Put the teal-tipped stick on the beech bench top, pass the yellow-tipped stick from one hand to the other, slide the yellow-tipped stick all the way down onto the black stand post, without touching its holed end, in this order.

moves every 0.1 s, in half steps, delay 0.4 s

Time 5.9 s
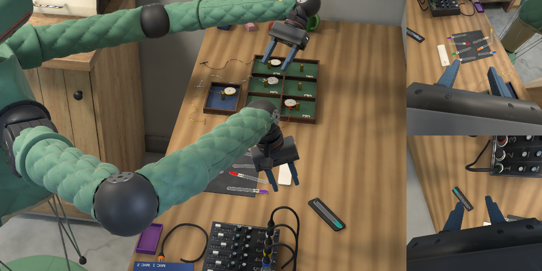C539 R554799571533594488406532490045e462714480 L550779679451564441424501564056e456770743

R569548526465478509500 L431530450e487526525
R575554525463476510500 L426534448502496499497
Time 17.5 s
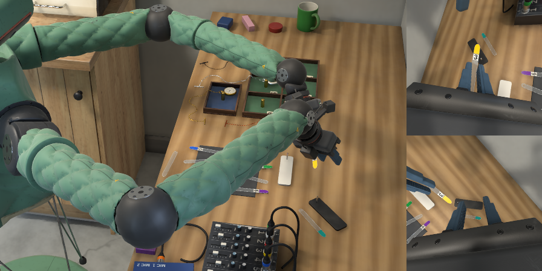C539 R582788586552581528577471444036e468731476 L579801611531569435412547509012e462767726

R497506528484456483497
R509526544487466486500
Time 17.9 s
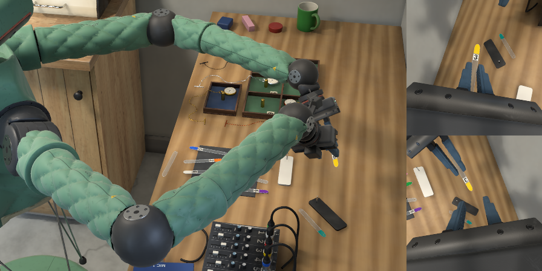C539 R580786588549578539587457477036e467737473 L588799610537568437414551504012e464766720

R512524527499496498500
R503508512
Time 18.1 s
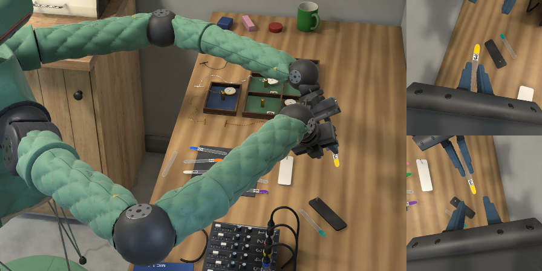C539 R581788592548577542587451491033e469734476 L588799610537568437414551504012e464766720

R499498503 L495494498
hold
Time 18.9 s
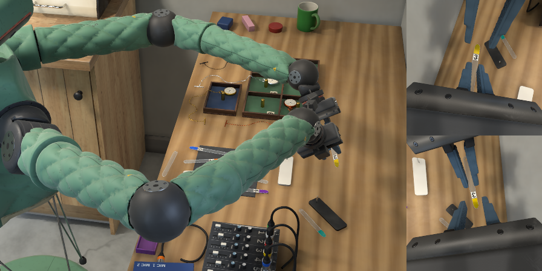C539 R585795599547577543586449496032e475729483 L588799610537568437414551504012e464766720

R512522526502500499495
R511520524
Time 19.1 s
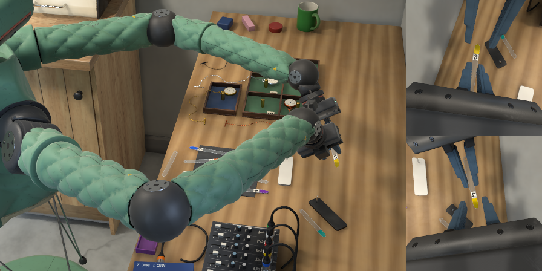C539 R585795600547577543586449496032e475729483 L588799610537568437414551504012e464766720

R507512516
R502504510
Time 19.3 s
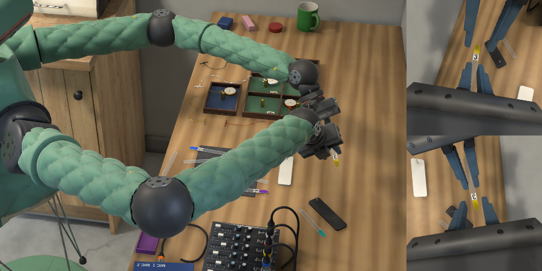C539 R586797601548577543586449495027e477727485 L588799610537568437414551504012e464766720

R498500505499502498500
R496498502
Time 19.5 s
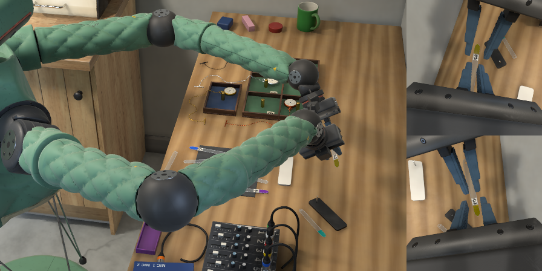C539 R588800604547577543586449496026e479726488 L588799610537568437414551504012e464766720

R496496502500500500500
hold
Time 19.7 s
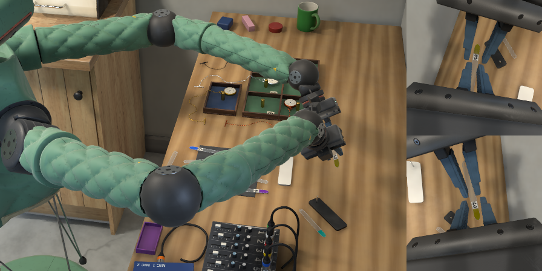C539 R588801605547577543586449496026e480725489 L588799610537568436414551504012e464766720

R498496501500500500474 L497496499
hold
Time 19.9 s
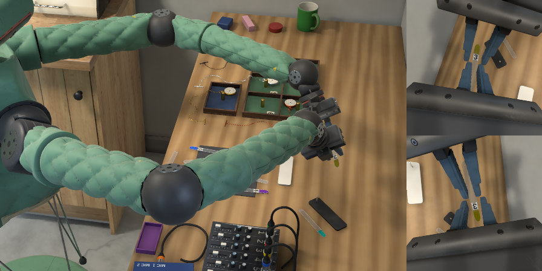C539 R588801605548577542586449495026e480725490 L588799610537568437414551504012e464766720

hold
R496496500
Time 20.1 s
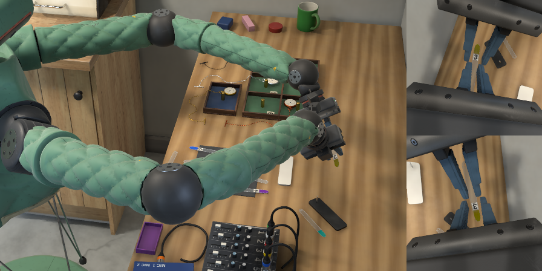C539 R589801605548577543586449495026e480725490 L588799610537568437414551504012e464766720

hold
hold
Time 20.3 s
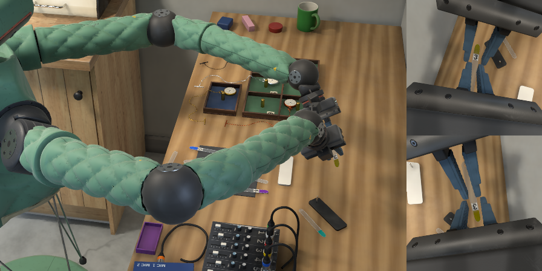C539 R589801605548577543586449495013e480725490 L588799610537568437414551504012e464766720

hold
L496496502500500500528
hold
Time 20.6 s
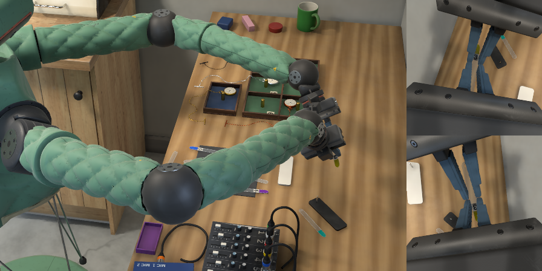C539 R589801605548577543586449495012e480725490 L588799610537568437414551504012e464766720

hold
hold
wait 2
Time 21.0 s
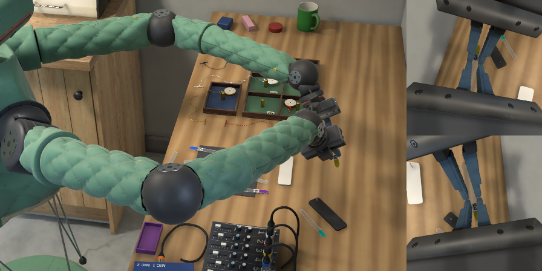C539 R589801605548577543586449495012e480725490 L588799610537568437414551504013e464766719

L496494502
L494490505
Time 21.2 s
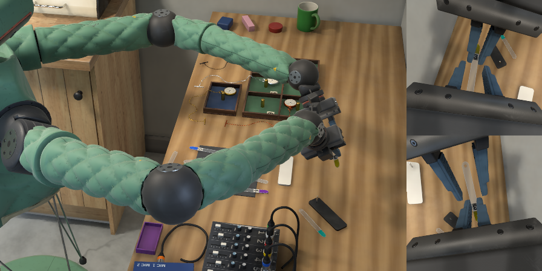C539 R589801605548577543586449495012e480725490 L588799610537568437414551504040e464766720

L490484511501500497505
R496502495497496503500 L485474520
R494508487495490509500 L478466523498498501514
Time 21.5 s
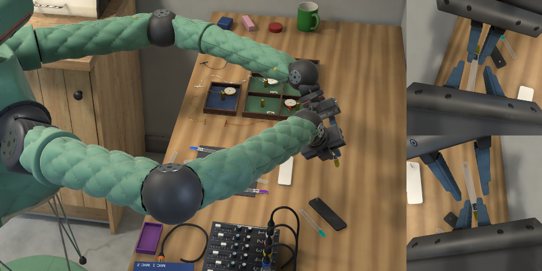C539 R589801605548577543586449495012e480725490 L588799610537568437414551504040e464766720

R494518472490482516500 L473472514495494509500
R494528459482476523500 L470486496491490515506
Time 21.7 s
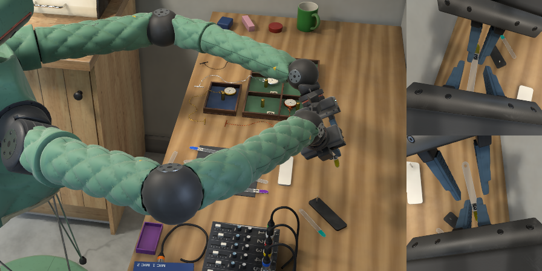C539 R589801605548577543586449495012e480725490 L587798611537568437414551504040e464765721

R492536449479470531500 L474512468488484521500
R492538444478466534500 L483536448485478524506
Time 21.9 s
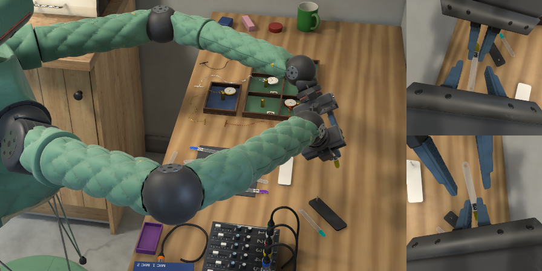C539 R588802604544579543587451499012e481726490 L585795613538568437414551504054e463763725

R492538442478464534500 L487548438483478525500
R492538444478464534500 L488548440485480524503
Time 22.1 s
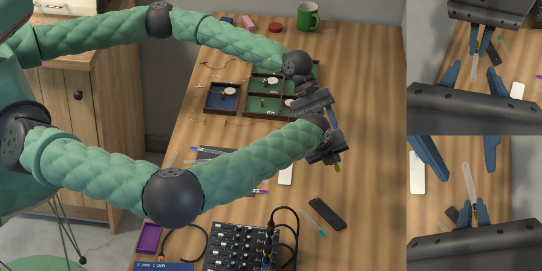C539 R588806600534585541591459509012e482729489 L582794613536568436411547499060e462762727

R491544451480468529500 L489538450486482522500
R492552458482474523500 L487530457488486517500
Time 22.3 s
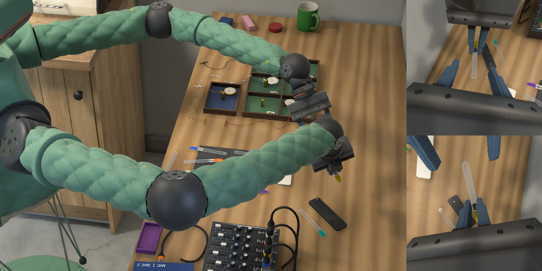C539 R588810594518591537593472524012e484731491 L581798607535567435408538490066e463764724

R492548473489486514500 L490518474492490510500
R495534489494494507500 L492510482496494506500
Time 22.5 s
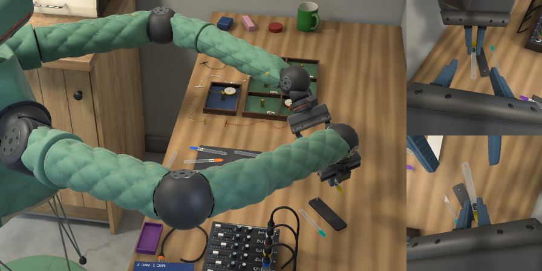C539 R587815588502595532592486538012e488731495 L580803601534567434406529481069e464766720

R497516497 L494502492499496503500
hold
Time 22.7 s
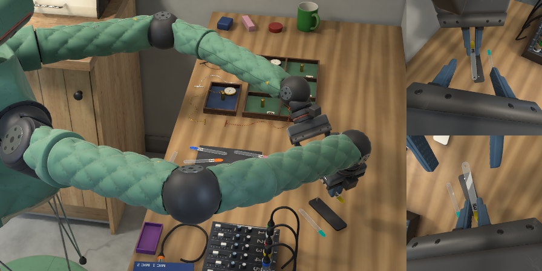C539 R587821583490596525588496547012e491732498 L579807596533566432406521474069e465768718

hold
hold
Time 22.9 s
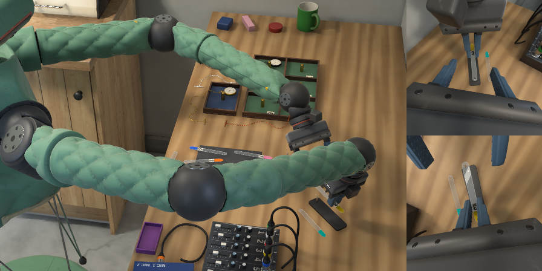C539 R587825582487596523587500549012e492733500 L579809594533566432406518472069e465769716

R500502500499500498500
R503510501499498498500
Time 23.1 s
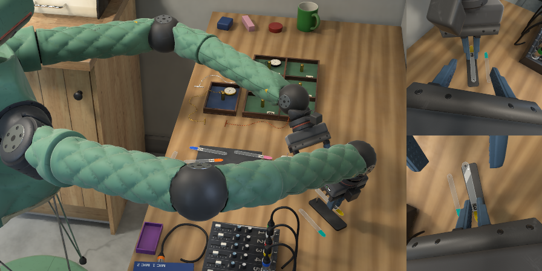C539 R587826581487596523587500550012e493733500 L579809594533566432406518471069e465769716

R501514502
R501512502499498498500
R500506500
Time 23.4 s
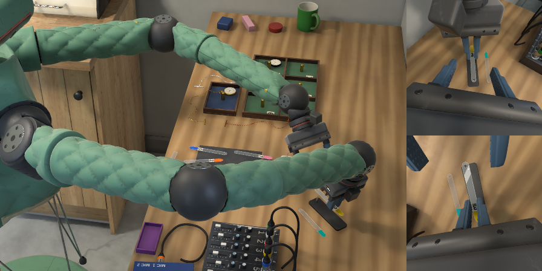C539 R587826581487597523587500550012e493733500 L579809594533566432406518471069e465769716

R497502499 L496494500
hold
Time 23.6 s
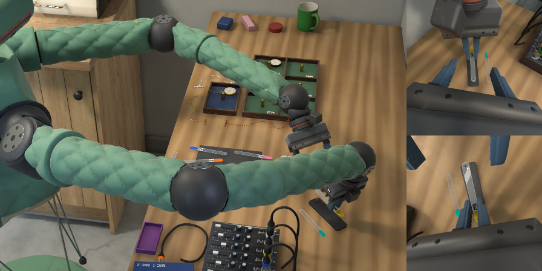C539 R587828582487597522586500550012e494734501 L579809594533566432406518471069e465769716

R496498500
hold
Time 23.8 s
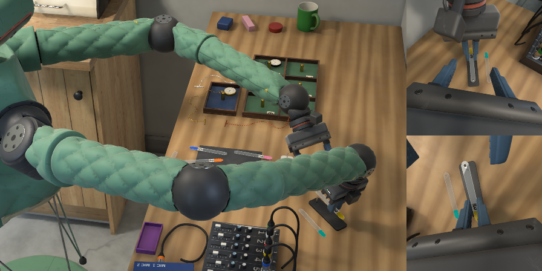C539 R588830582487597522586500551012e494734502 L579809594533566432406518471069e465769716

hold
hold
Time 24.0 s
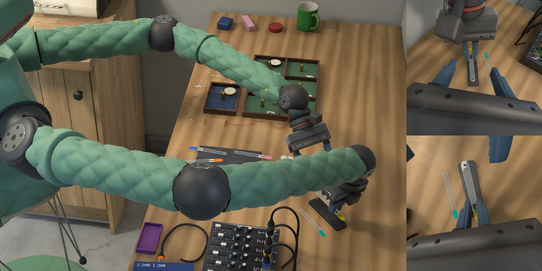C539 R588830582488597522586500551012e494734501 L579809594533566432406518471069e465769716

R496498502
R496500502
R496502502
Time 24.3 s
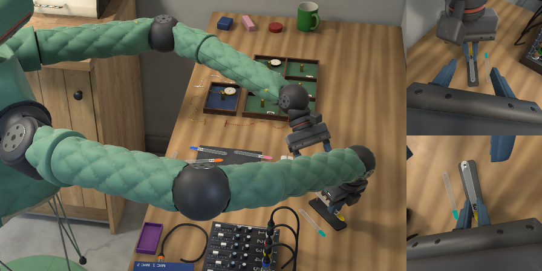C539 R588830582488597522586500551012e494734502 L579809594533566432406518471069e465769716

R497502499
R497502499
R497504499
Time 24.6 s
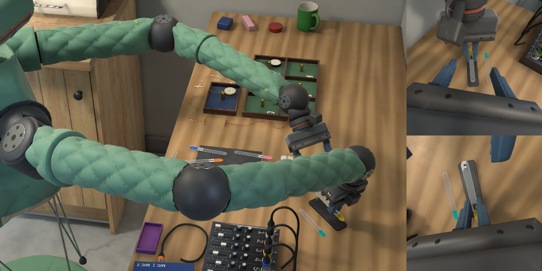C539 R588831582488597522586500551012e494734502 L579809594533566432406518471069e465769716

R496504502
R496504502
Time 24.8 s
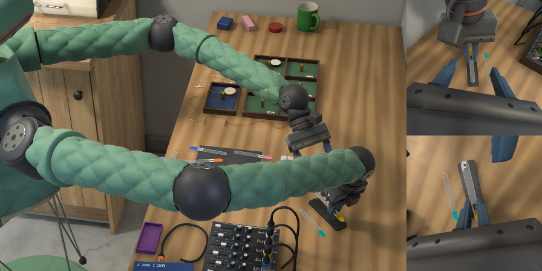C539 R588832582487597522586500551012e494734502 L579809594533566432406518471069e465769716

R496506502497500499500
R497510499494500496500
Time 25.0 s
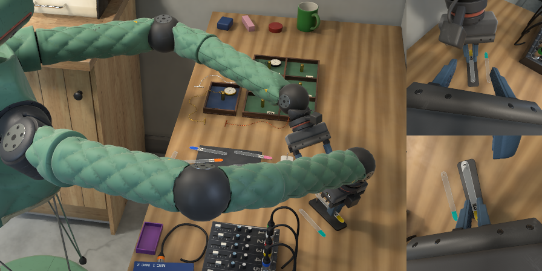C539 R588832582487597522586500551012e495735502 L579809594533566432406518471069e465769716

R498510501491500495500
R496508502491500495500
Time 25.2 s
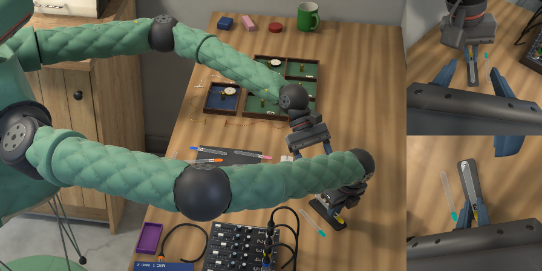C539 R587833582487597522586500551012e495735502 L579809594533566432406518471069e465769716

R496506500
R496502500
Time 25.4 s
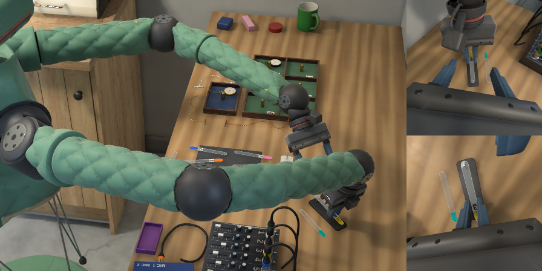C539 R588835582489597519586500551012e495735503 L579809594533566432406518471069e465769716

hold
hold
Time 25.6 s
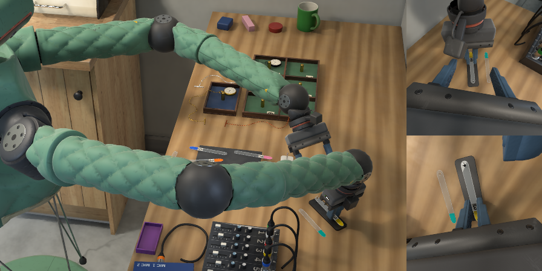C539 R588836582490598517586500551012e496734504 L579809594533566432406518471069e465769716

hold
R498496501494500496500e515508518 L497494503e504510480
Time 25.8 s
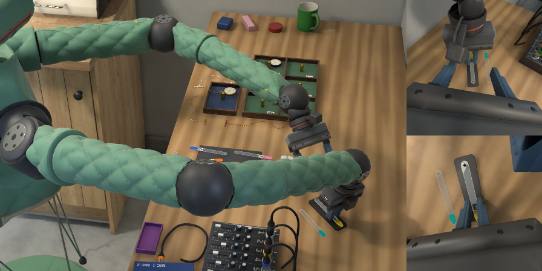C539 R587837582490598516586500551012e496734504 L579809594533566432406518471069e465769716

R497496499488502492510e515488528 L494492507e504508485
R496496500490500493503 L492486510
R496494502495500498504 L490482516
